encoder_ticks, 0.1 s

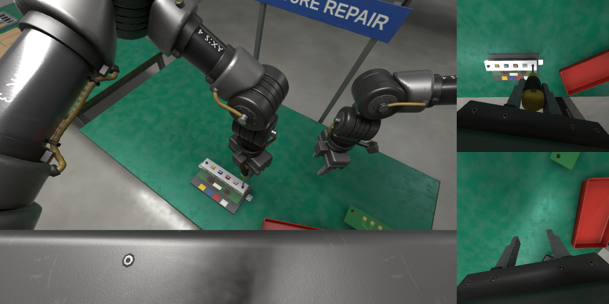R joints 90 46 -112 125 -72 -12 77, 400 -298 963, 0 0 -100, -100 0 0, 55. L joints 108 -16 -118 109 -53 6 -17, 361 -53 1012, 0 0 -100, -76 -65 0, 33. Torso joints 850. Base. Head 0 60. Camera 117 0 1529, 50 0 -87, 0 -100 0
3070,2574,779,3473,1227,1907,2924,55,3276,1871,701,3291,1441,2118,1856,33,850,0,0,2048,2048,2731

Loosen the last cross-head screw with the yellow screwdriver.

3071,2574,779,3475,1226,1909,2925,55,3277,1873,704,3294,1439,2118,1524,0,849,0,0,2048,2048,2731
